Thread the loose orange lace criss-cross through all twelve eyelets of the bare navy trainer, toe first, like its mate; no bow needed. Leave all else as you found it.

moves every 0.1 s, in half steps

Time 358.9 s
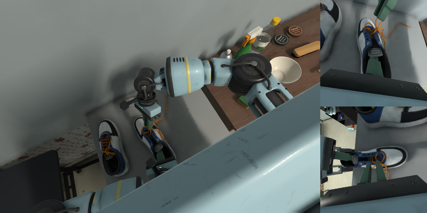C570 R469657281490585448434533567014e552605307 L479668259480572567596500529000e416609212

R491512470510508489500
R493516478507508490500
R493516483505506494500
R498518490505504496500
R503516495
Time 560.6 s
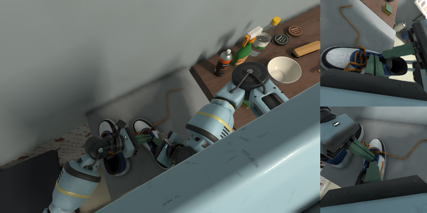C570 R476661269442571539556500583000e557616307 L470666272573565522553467422002e404623188

L494496499511494488500
L494496499512494486500
L494496499512492486500
L494496499511492488500
L493496501510494489500
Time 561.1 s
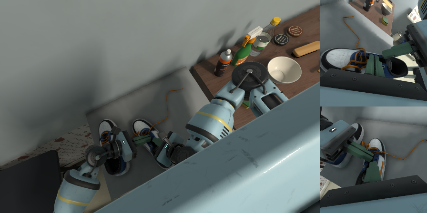C570 R476661269441571539556500583000e557616307 L469665272579552533554469422002e403629181

L495498502506498492500
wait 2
L496498500
hold
L497498501
L497496501
hold
L499494502
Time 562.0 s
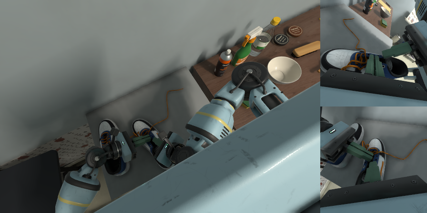C570 R476661269441571539556501583000e557616307 L469665272580550534553469421002e404631179

hold
L499492502
hold
L499494502
hold
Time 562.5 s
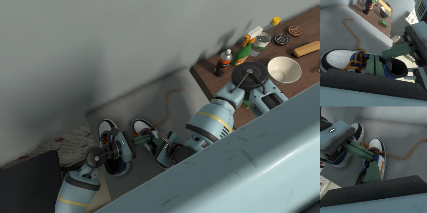C570 R476661269441571539556500583000e557616307 L469665272580550534553469421002e404631180

hold
hold
L499496502
L501496503
L501498503
